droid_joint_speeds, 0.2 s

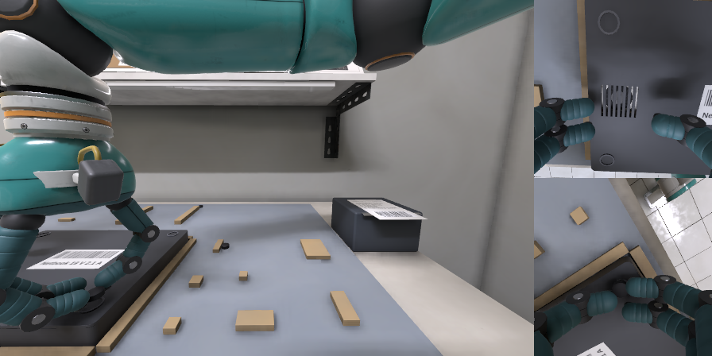R joints 122 11 -82 90 95 -82 -46, 342 169 842, -1 0 -100, -87 49 1, 5, tips 0 -13 129, 12 11 130, -12 6 129. L joints 66 102 -44 119 -83 79 -51, 413 382 853, 0 0 -100, 1 -100 0, 47, tips 0 32 129, 12 -31 131, -12 -31 131. Torso joints 392. Base. Head 0 8. Camera 189 0 977, 99 0 -14, 0 -100 0

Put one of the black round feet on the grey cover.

[-0.01, -0.09, -0.01, -0.14, -0.02, 0.00, -0.05, 0.99, 0.000, 0.000, 0.000, 0.000, 0.000, 0.000, 0.000, 0.000, 0.000, -0.01, 0.01, 0.00, 0.00, 0.00, -0.01, -0.01, 0.63, 0.000, 0.000, 0.000, 0.000, 0.000, 0.000, 0.000, 0.000, 0.000, 0.000, 0.000, 0.000, 0.00, 0.00, 0.00]
